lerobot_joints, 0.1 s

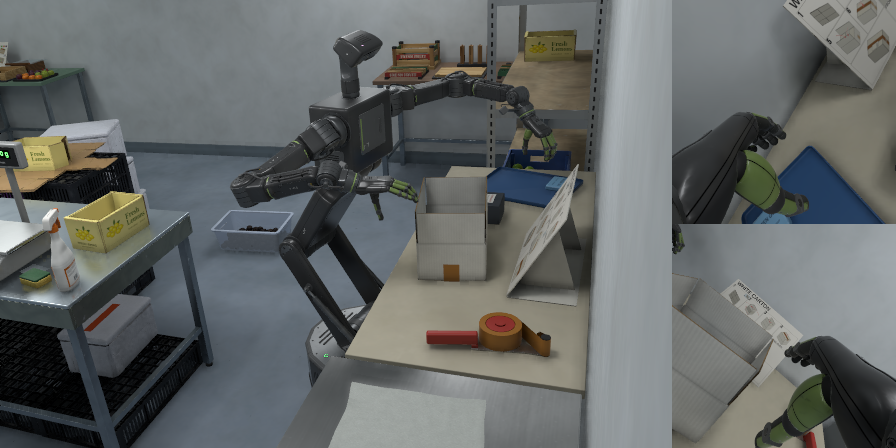R joints -48 66 58 124 104 -41 -24, 402 -364 1065, 43 25 -87, 75 43 50, 96, tips 15 -12 123, 21 106 124, 4 106 125, -12 107 121, -28 104 102. L joints 92 67 -92 88 89 -53 4, 558 368 996, -1 -1 -100, -95 31 1, 79, tips 15 0 124, 21 -94 125, 4 -94 125, -13 -94 122, -27 -91 108. Torso joints 434. Base. Camera 1301 -1862 1845, -54 72 -42, 82 56 -9
{"right_j1.pos": -47.7, "right_j2.pos": 66.4, "right_j3.pos": 58.1, "right_j4.pos": 123.6, "right_j5.pos": 103.8, "right_j6.pos": -41.1, "right_j7.pos": -23.9, "right_grip.pos": 100, "right_thumb_x.pos": 15.3, "right_thumb_y.pos": -12.1, "right_thumb_z.pos": 122.9, "right_index_x.pos": 20.9, "right_index_y.pos": 106.3, "right_index_z.pos": 124.0, "right_middle_x.pos": 4.2, "right_middle_y.pos": 106.1, "right_middle_z.pos": 125.2, "right_ring_x.pos": -12.2, "right_ring_y.pos": 107.3, "right_ring_z.pos": 121.3, "right_little_x.pos": -28.1, "right_little_y.pos": 104.3, "right_little_z.pos": 102.2, "left_j1.pos": 91.7, "left_j2.pos": 66.6, "left_j3.pos": -92.3, "left_j4.pos": 87.6, "left_j5.pos": 89.1, "left_j6.pos": -52.9, "left_j7.pos": 3.8, "left_grip.pos": 82, "left_thumb_x.pos": 15.3, "left_thumb_y.pos": 0.1, "left_thumb_z.pos": 124.3, "left_index_x.pos": 20.9, "left_index_y.pos": -93.8, "left_index_z.pos": 125.4, "left_middle_x.pos": 3.7, "left_middle_y.pos": -93.7, "left_middle_z.pos": 125.0, "left_ring_x.pos": -12.6, "left_ring_y.pos": -94.3, "left_ring_z.pos": 121.7, "left_little_x.pos": -26.8, "left_little_y.pos": -91.2, "left_little_z.pos": 108.4, "t1.pos": 433.7, "forward.pos": 0.0, "left.pos": 0.0, "turn_left.pos": 0.0}

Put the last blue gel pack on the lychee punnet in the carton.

{"right_j1.pos": -47.7, "right_j2.pos": 66.4, "right_j3.pos": 58.1, "right_j4.pos": 123.6, "right_j5.pos": 103.8, "right_j6.pos": -41.1, "right_j7.pos": -23.9, "right_grip.pos": 100, "right_thumb_x.pos": 14.6, "right_thumb_y.pos": -12.2, "right_thumb_z.pos": 123.0, "right_index_x.pos": 21.1, "right_index_y.pos": 105.7, "right_index_z.pos": 124.3, "right_middle_x.pos": 4.0, "right_middle_y.pos": 106.2, "right_middle_z.pos": 124.9, "right_ring_x.pos": -12.2, "right_ring_y.pos": 107.1, "right_ring_z.pos": 121.3, "right_little_x.pos": -28.0, "right_little_y.pos": 104.3, "right_little_z.pos": 102.4, "left_j1.pos": 86.1, "left_j2.pos": 67.4, "left_j3.pos": -91.7, "left_j4.pos": 77.3, "left_j5.pos": 90.4, "left_j6.pos": -47.9, "left_j7.pos": -0.8, "left_grip.pos": 82, "left_thumb_x.pos": 15.0, "left_thumb_y.pos": 0.7, "left_thumb_z.pos": 124.3, "left_index_x.pos": 20.8, "left_index_y.pos": -94.5, "left_index_z.pos": 125.3, "left_middle_x.pos": 3.7, "left_middle_y.pos": -93.8, "left_middle_z.pos": 125.0, "left_ring_x.pos": -12.5, "left_ring_y.pos": -94.5, "left_ring_z.pos": 121.7, "left_little_x.pos": -27.8, "left_little_y.pos": -94.5, "left_little_z.pos": 106.7, "t1.pos": 433.8, "forward.pos": 0.0, "left.pos": 0.1, "turn_left.pos": 0.0}
